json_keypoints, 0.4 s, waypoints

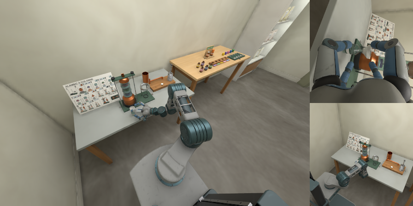R 597 -25 82, 72 62 -32, 63 -39 67, 77, tips 0 -48 157, 48 0 158, 0 48 157, -49 0 157. Base. Camera 8 123 837, 57 -34 -75, -51 -86 0
{"arm": {"points": [510.8, -99.3, 120.3, 566.2, -6.4, 49.0, 627.9, -44.3, 114.1], "thumb": [0.0, -48.2, 157.3], "index": [48.1, 0.0, 157.6], "middle": [0.0, 48.2, 157.4], "ring": [-48.5, 0.0, 157.3]}, "base": [0.0, 0.0, 0.000]}

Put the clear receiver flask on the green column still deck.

{"arm": {"points": [538.4, -75.2, 99.2, 594.1, 17.3, 27.8, 655.6, -20.5, 92.7], "index": [48.1, 0.0, 157.4]}}
